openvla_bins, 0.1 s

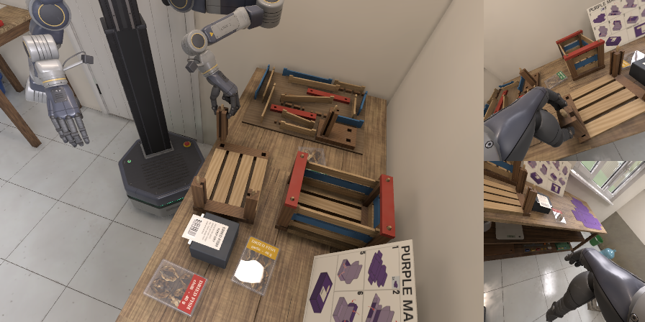R -498 -103 848, -6 62 78, 43 73 -54, 96, tips 15 -12 123, 21 106 124, 4 106 125, -13 107 122, -28 104 102. L -64 -167 941, -12 79 60, -97 -22 9, 28, tips 15 -24 124, 24 -67 125, 7 -67 125, -11 -43 56, -22 -42 51. Base. Camera 826, 6 -62 -78

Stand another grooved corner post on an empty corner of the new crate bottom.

128 128 128 128 128 128 255 128 128 128 128 128 128 128 128 128 128 128 128 128 128 128 128 129 129 128 128 128 36 128 128 128 128 128 128 128 128 128 128 128 128 128 128 128 128 128 128
